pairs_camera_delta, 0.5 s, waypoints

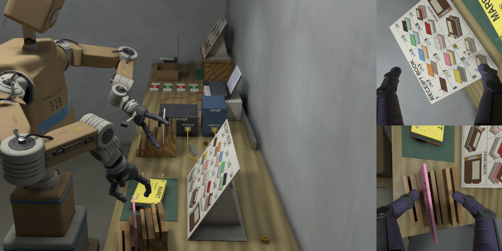R -159 214 1291, 28 67 69, 96 -26 -13, 55, tips 0 -42 146, 0 30 147. L -98 35 1580, 73 64 -23, -28 59 76, 126, tips 0 74 146, 0 -74 147. Base. Camera 859, 2 -93 -37

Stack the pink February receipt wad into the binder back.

R: position x=-4 y=+26 z=-47 rotation rx=-5.1 ry=-0.3 rz=-5.0 grip=-33 thumb thumb_x=+0 thumb_y=+23 thumb_z=+0 index index_x=+0 index_y=-13 index_z=+0 | L: position x=+0 y=+0 z=+0 rotation rx=+0.0 ry=+0.0 rz=+0.0 grip=-1 thumb thumb_x=+0 thumb_y=+0 thumb_z=+0 | base forward=+0 left=+0 turn_left=+0.0
